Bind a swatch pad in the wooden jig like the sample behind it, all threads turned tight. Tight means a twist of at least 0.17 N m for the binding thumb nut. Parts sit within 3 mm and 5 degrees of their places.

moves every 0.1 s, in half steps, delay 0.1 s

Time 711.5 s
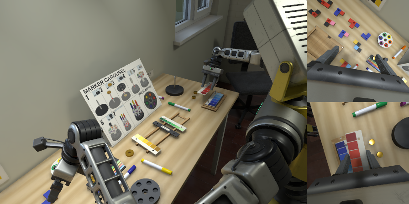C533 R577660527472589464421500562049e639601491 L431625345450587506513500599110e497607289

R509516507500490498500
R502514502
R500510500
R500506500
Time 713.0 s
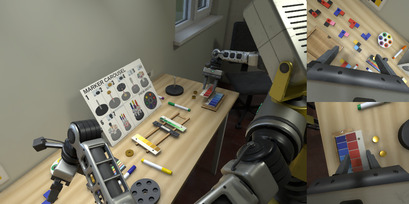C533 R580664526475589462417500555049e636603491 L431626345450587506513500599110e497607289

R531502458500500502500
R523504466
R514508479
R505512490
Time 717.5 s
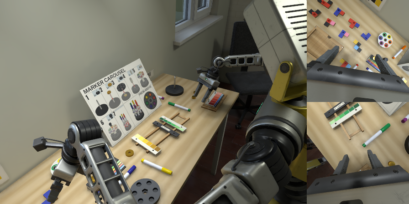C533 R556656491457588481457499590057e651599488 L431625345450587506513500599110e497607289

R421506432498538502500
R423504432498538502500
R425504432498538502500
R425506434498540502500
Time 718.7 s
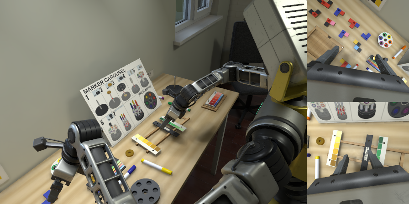C533 R506660447453586521539500592057e591611482 L431625345450587506512500599110e497607289

R429512433500536502500e401510415
R437514441500532502500e415502416
R448516450502528502500e436506423
R463516463500520502500
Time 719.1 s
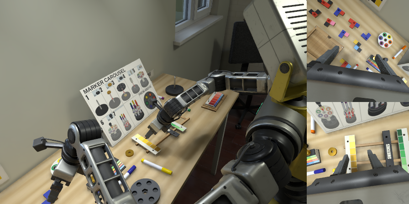C533 R492663433459585533562500578057e570613465 L431625345450587506512500599110e497607289

R476514476500514502500
R487508489
R496502496
hold
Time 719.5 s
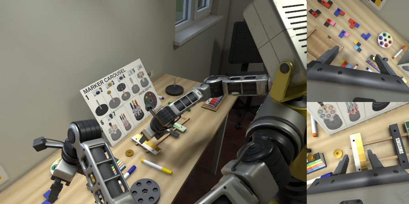C533 R487665429462585537569500572057e564615454 L431625345450587506513500599110e497607289

hold
hold
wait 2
R496512504
R491524509
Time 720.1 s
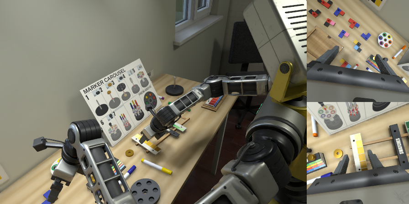C533 R487665429461585536569500573057e564615455 L431625345450587506513500599110e497607289

R489532511
R491534509
R496530504
R498520502
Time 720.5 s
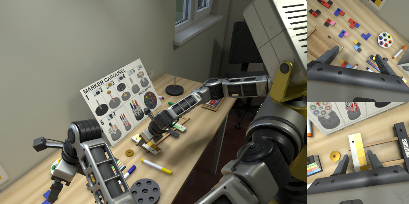C533 R485672431461585536569500573057e564617453 L431625345450587506513500599110e497607289

R500510500
R500504500
hold
R500500500500500500479
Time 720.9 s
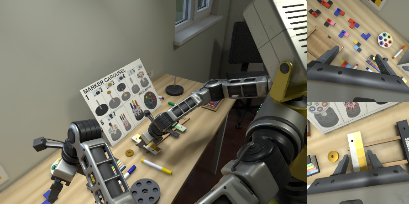C533 R485674431461585536569500573057e564619453 L431625345450587506513500599110e497607289

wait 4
R500500500500500500492
hold
hold
R509476507500504500500
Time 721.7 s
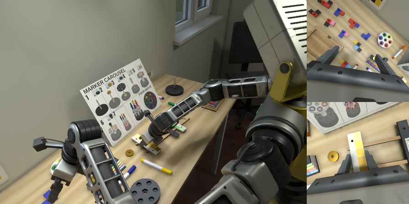C533 R485674431461585536569500573041e564619453 L431625345450587506513500599110e497607289

R519452517500508500500
R539440533500518500500
R558440548500528498500
R573454561500532498500
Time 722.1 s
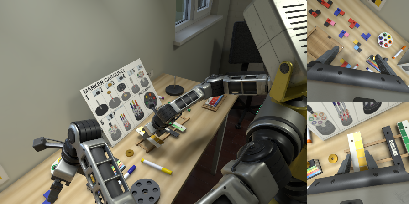C533 R491664436465585540575500566041e566615458 L431625345450587506513500599110e497607289

R581470568500532500500
R586486572500534500500e551480560
R588496572500534498500e553474558
R590500573500534498500e556470556
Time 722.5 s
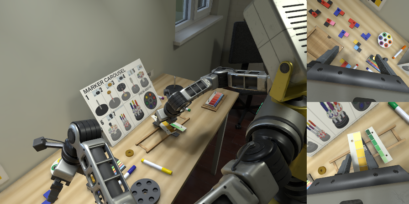C533 R508658451475585547589501546041e575612470 L431625345450587506513500599110e497607289

R590500573500534498500e562478551
R590498571500534498500
R590500569500532498500e569488541
R588502570502532500500e571476539
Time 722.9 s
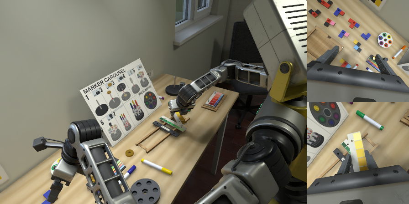C533 R527658466488585551597500523041e589608482 L431625345450587506513500599110e497607289

R588500570502532500500e575478534
R588500570500532500500
R588500570500534498500
R587500568500534498500
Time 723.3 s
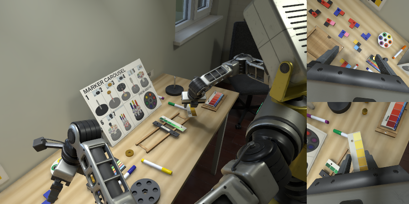C533 R546658481500585553600500499041e605604489 L431626345450587506513500599110e497607289

R587500568500532500500
R587498568500532500500
R587498568500532500500
R585500568500532498500
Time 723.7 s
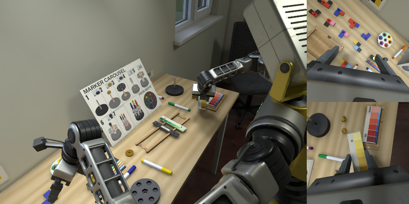C533 R565658496513585551597500475041e623603492 L431625345450587506513500599110e497607289

R585502566500530500500e572482495
R581504560500530500500
R572508555500528500500
R553516542500522498500
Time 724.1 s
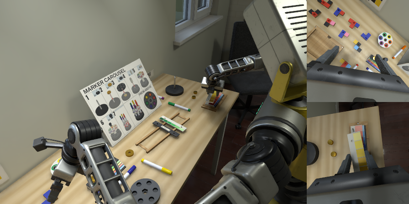C533 R583659510525585546588500453041e639600491 L431625345450587506513500599110e497607289

R536520527502514500500
R517518513502508500500
R506514504
R498510500
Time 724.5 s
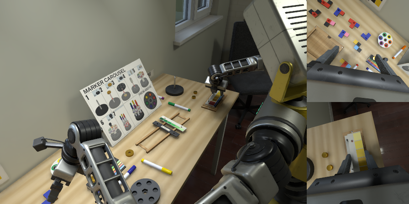C533 R590662515529585544583500445041e644600490 L431625345450587506513500599110e497607289

R498508500
hold
hold
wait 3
R497500510
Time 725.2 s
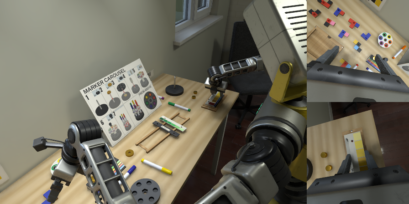C533 R590664516529585544583500445041e644601490 L431625345450587506513500599110e497607289

R494500523
R492502529
R492504527
R493506519
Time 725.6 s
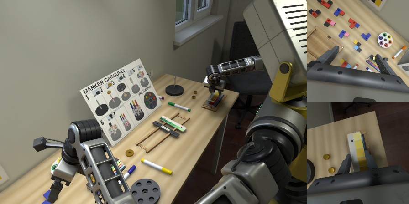C533 R588664520529585544583500445041e643601490 L431625345450587506513500599110e497607289

R497508510
R498510506
R500512502
R500512500
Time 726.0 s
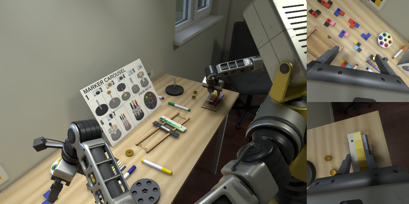C533 R588666522529585544583500445041e641602491 L431625345450587506513500599110e497607289

R500510500
R498510500
R498510500
R500506498
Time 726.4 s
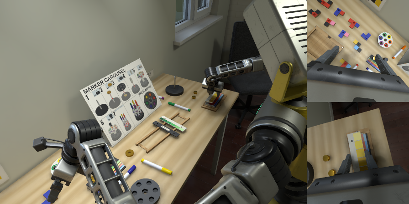C533 R587668522529585544583500445041e641603491 L431625345450587506513500599110e497607289

R502502496
R504502500
hold
R500500502
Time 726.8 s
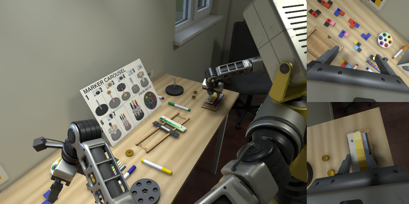C533 R588669522529585544583500445041e641603491 L431625345450587506513500599110e497607289

R496500500
R498500498
R502500496
R504504500
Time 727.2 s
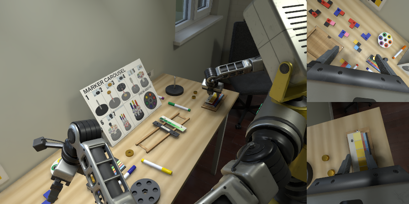C533 R588669522529585544583500445041e640603491 L431625345450587506513500599110e497607289

R500506502
hold
hold
hold
R500504500
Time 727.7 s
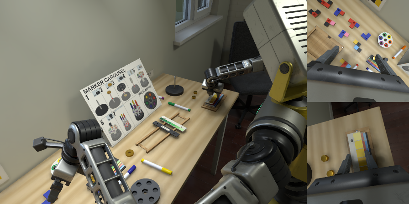C533 R588670522529585544583500445041e640603491 L431625345450587506513500599110e497607289

R500510500
hold
R500504500500500500510
R500500500500500500508
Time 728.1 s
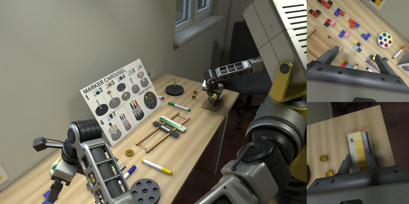C533 R588671522529585544583500445041e640604491 L431625345450587506513500599110e497607289

R500500500
hold
R500496500
R496474496500496500500
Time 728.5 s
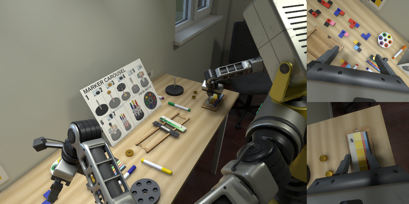C533 R588671522529585544583500445049e640604491 L431625345450587506513500599110e497607289

R489450491500492500500
R477442482500480502500
R464446473498470502500
R453460463498466500500
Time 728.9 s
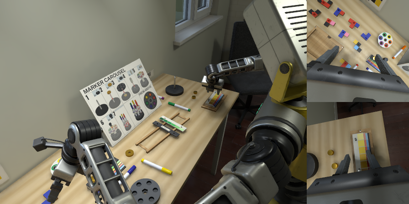C533 R584661519524585547589501454049e642601491 L431625345450587506513500599110e497607289

R443474456498466500500e478492506
R438486451498464500500e468494506
R436494449498464500500e466496507
R436502449498466500500
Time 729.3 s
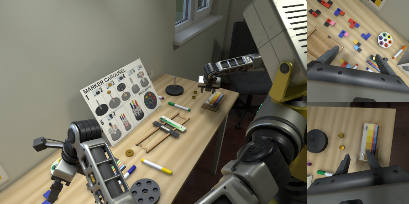C533 R572656509511586550598500479049e638600492 L431626345450587506513500599110e497607289

R436506449498466500500
R438508447498464500500
R438506447498464500500
R438506447498464500500
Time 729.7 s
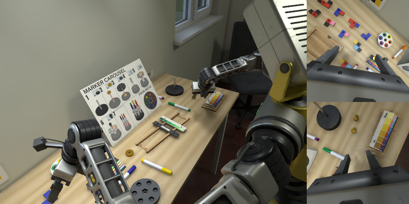C533 R558657498497586550600500506049e629601492 L431625345450587506513500599110e497607289

R438508447498464500500
R438508447498464500500
R438508447498466500500e452502496
R438508447498466500500
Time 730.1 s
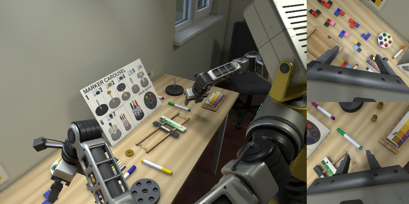C533 R545659486484587547595500532049e619603492 L431625345450587506513500599110e497607289

R438508447498464500500
R440512446498464500500
R440514446498466500500
R444516450498468498500
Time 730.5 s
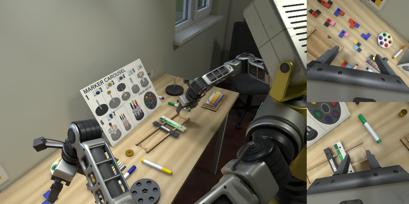C533 R531661474473588540583500556049e609604490 L431625345450587506513500599110e497607289

R450518456498470498500
R463516467498476500500e471502490
R476512478500484500500
R489506489500492500500
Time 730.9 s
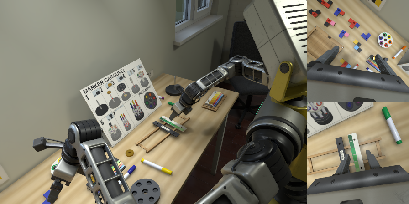C533 R522664466467588533570500571049e600606487 L431625345450587506513500599110e497607289

R496504496
hold
hold
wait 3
R496510504
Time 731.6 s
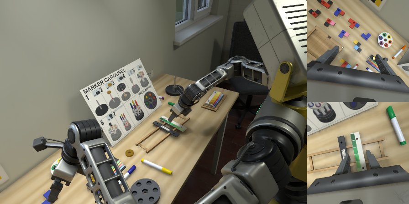C533 R521665465466588532569500573049e599606487 L431625345450587506513500599110e497607289

R491522509
R489532511
R491534509
R494530504
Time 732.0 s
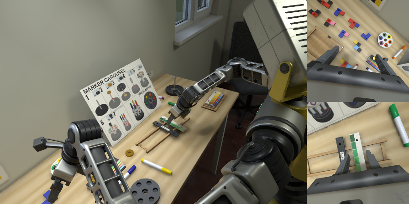C533 R519670467466588532569500573049e598608486 L431625345450587506513500599110e497607289

R498520500
R500510500
hold
hold
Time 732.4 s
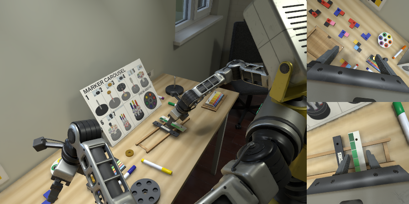C533 R519674467466588532569500573049e598610485 L431625345450587506513500599110e497607289

R500500500500500502479
hold
R500500500500500500500
hold
